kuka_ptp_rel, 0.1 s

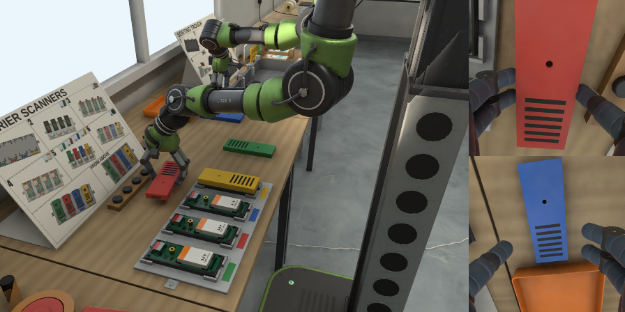R joints 8 8 78 -40 -81 -92, 501 -353 100, 0 0 -100, 2 100 0, 67, tips 0 -43 145, 12 42 147, -12 42 146. L joints -17 -2 79 -24 -42 -142, 485 128 44, 0 0 -100, 99 14 0, 54, tips 0 35 145, 12 -35 147, -12 -35 146. Torso joints 816. Base. Camera 39 881 623, 27 -81 -52, -95 -32 0

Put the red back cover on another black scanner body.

R: GRIP(67.8)
L: PTP_REL {A1 -0.38, A2 0.60, A3 0.65, A4 -3.15, A5 -6.00, A6 8.64}
L: GRIP(38.9)
